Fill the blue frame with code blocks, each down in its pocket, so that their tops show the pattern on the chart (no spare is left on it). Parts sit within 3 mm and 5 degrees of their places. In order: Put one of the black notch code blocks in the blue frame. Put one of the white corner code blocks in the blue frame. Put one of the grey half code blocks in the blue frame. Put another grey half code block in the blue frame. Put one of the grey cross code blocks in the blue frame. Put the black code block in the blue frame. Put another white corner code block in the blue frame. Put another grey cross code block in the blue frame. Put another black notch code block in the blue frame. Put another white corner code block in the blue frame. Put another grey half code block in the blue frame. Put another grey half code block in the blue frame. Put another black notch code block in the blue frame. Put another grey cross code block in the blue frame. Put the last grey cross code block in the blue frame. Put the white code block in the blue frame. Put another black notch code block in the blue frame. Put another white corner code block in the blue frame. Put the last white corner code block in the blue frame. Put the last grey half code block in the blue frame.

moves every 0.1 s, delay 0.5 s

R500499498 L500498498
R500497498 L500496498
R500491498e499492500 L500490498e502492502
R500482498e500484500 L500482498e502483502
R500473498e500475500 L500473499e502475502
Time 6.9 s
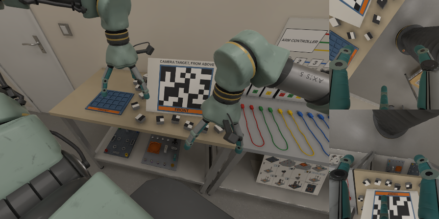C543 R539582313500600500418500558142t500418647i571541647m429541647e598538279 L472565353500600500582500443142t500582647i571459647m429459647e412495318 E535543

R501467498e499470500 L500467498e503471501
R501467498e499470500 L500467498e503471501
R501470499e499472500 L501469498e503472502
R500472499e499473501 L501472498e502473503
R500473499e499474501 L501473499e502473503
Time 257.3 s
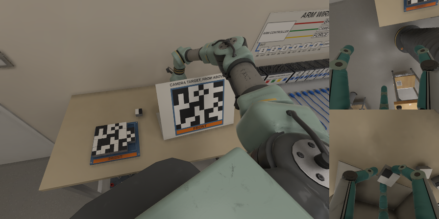C550 R523643408500600500598500519040t500475645i526513646m474512646e558553354 L379562255500600500586500551142t500582647i571459647m429459647e385493185 E469550

R438494452500469501500
R448496442500469502500
R457497435500468503500
R469498428500468506500
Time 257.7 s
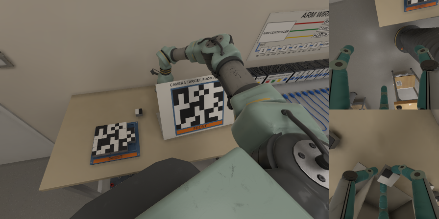C550 R503640403500600500589500545039t500475645i526513646m474512646e546551355 L379562255500600500586500551142t500582647i571459647m429459647e386493185 E469550

R478500424500468509500
R486502421501469512500
R490504420501469513500
R494505424502471512500
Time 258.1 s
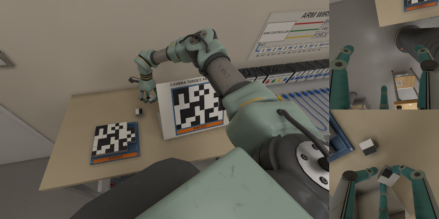C550 R480638388500600500566500575039t500475645i526513646m474512646e535547354 L379562255500600500586500551142t500582647i571459647m429459647e386493185 E469550

R496505430502474511500
R498505440502478510500
R499505449502481508500
R500504460502485507500
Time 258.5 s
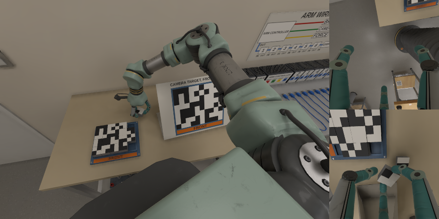C550 R470639362491600500533503595039t500475645i526513646m474512646e536544354 L379562255500600500586500551142t500582647i571459647m429459647e386493185 E469550

R500503469502488505500
R500502479501492504500
R501501486501495502500
R501500492501497501500
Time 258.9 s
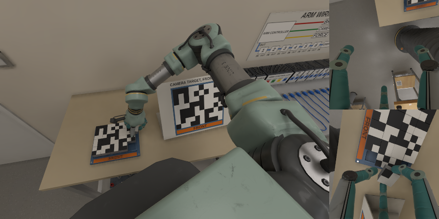C550 R467641338478598498500502600039t500475645i526513646m474512646e537545355 L379562255500600500586500551142t500582647i571459647m429459647e386493185 E469550

hold
R501499498500499501500
hold
R502499499
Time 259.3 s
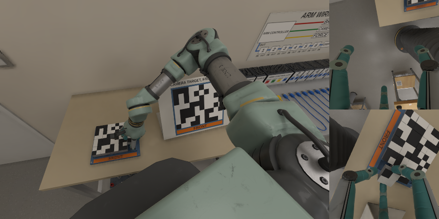C550 R466642326472596496484499599039t500475645i526513646m474512646e536548354 L379562255500600500586500551142t500582647i571459647m429459647e386493185 E469550

R502499499500500500500
hold
hold
hold
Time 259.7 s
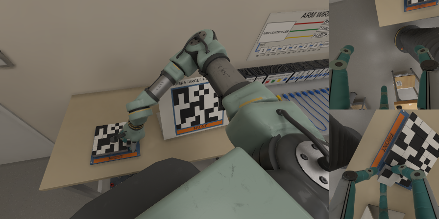C550 R466643324471596496481498598039t500475645i526513646m474512646e535548354 L379562255500600500586500551142t500582647i571459647m429459647e386493185 E469550

R502505500
R503511501501500500500
R503517500
R502517500
R500515501
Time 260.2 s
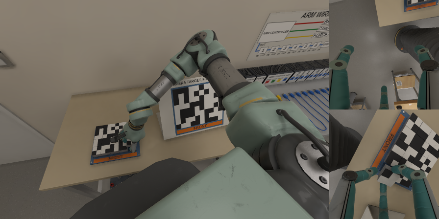C550 R466643324471596496481499598039t500475645i526513646m474512646e535549354 L379562255500600500586500551142t500582647i571459647m429459647e386493185 E469550

R500512501
R500507501
R501504500
R501503499
